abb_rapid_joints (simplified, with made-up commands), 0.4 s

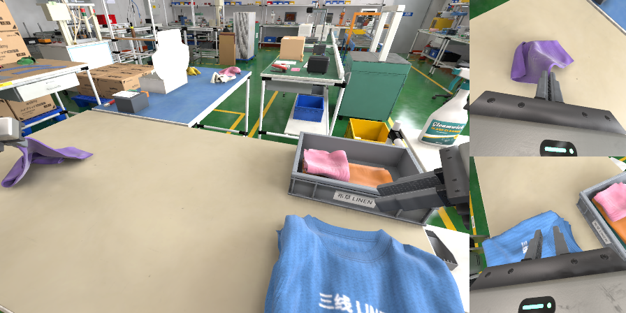R joints 72 58 -59 117 -76 64 -22, 423 -106 212, 18 70 -69, 97 -23 3, 22. L joints 82 97 -87 71 -100 42 16, 397 757 143, 55 44 -71, 60 -80 -2, 3. Torso joints 356. Base. Head 20 34. Camera 123 30 447, 77 28 -57, 34 -94 0
T_ROB_R: MoveAbsJ [72.4,58.4,-59.2,117.2,-76.0,64.3,-22.4], v10, fine, tool0;
T_ROB_R: g_MoveTo 22.4;
T_ROB_L: MoveAbsJ [81.6,97.0,-86.7,70.6,-99.9,42.3,16.0], v10, fine, tool0;
T_ROB_L: g_MoveTo 2.6;
Set_torso [355.7];
Set_base [0.0,0.0,0.0];
Set_head [20.1,34.4];

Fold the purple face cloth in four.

T_ROB_R: MoveAbsJ [72.2,58.2,-59.2,117.1,-75.9,64.0,-22.3], v10, fine, tool0;
T_ROB_L: MoveAbsJ [83.8,98.8,-78.9,79.3,-104.3,56.6,18.8], v150, fine, tool0;
T_ROB_L: g_MoveTo 0.0;
Set_base [0.1,0.0,0.0];
